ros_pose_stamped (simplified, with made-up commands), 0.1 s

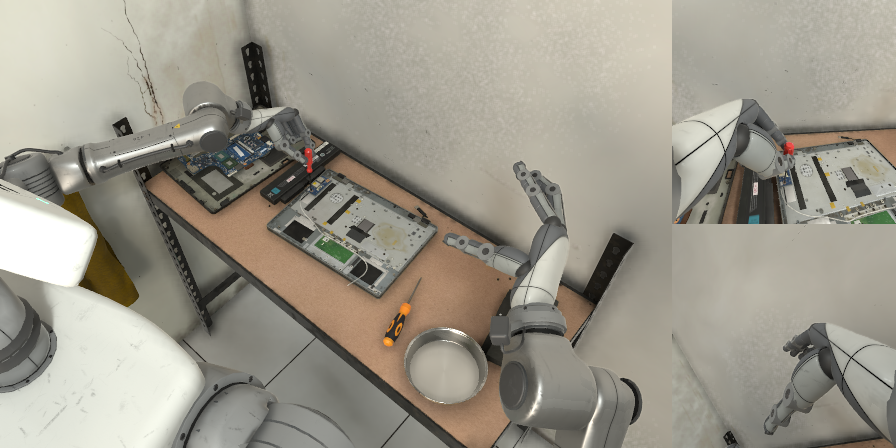R 470 -319 396, 59 80 -10, 76 -51 40, 104, tips 9 -10 133, 25 112 135, 7 113 135, -11 113 131. L 734 87 120, -9 -61 -79, -98 18 -3, 1, tips 17 -38 134, 18 -63 137, 7 -48 69, -11 -36 71. Camera -41 -362 951, 57 29 -77, 40 -92 -5
right_pose: {position: {x: 0.4700, y: -0.3191, z: 0.3957}, orientation: {x: -0.579, y: -0.465, z: -0.647, w: 0.172}}
right_gripper: {position: 0.1037}
right_thumb: {thumb_x: 0.0088, thumb_y: -0.0099, thumb_z: 0.1331}
right_index: {index_x: 0.0249, index_y: 0.1122, index_z: 0.1349}
right_middle: {middle_x: 0.0065, middle_y: 0.1127, middle_z: 0.1353}
right_ring: {ring_x: -0.0114, ring_y: 0.1131, ring_z: 0.1314}
left_pose: {position: {x: 0.7344, y: 0.0871, z: 0.1202}, orientation: {x: 0.601, y: -0.729, z: 0.220, w: 0.241}}
left_gripper: {position: 0.0008}
left_thumb: {thumb_x: 0.0166, thumb_y: -0.0383, thumb_z: 0.1338}
left_index: {index_x: 0.0175, index_y: -0.0631, index_z: 0.1369}
left_middle: {middle_x: 0.0069, middle_y: -0.0475, middle_z: 0.0685}
left_ring: {ring_x: -0.0109, ring_y: -0.0364, ring_z: 0.0710}

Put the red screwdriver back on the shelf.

left_pose: {position: {x: 0.7344, y: 0.0870, z: 0.1224}, orientation: {x: 0.601, y: -0.729, z: 0.220, w: 0.241}}
left_gripper: {position: 0.0000}
left_thumb: {thumb_x: 0.0221, thumb_y: -0.0565, thumb_z: 0.1280}
left_index: {index_x: 0.0209, index_y: -0.0410, index_z: 0.1282}
left_middle: {middle_x: 0.0068, middle_y: -0.0475, middle_z: 0.0689}
left_ring: {ring_x: -0.0110, ring_y: -0.0371, ring_z: 0.0702}
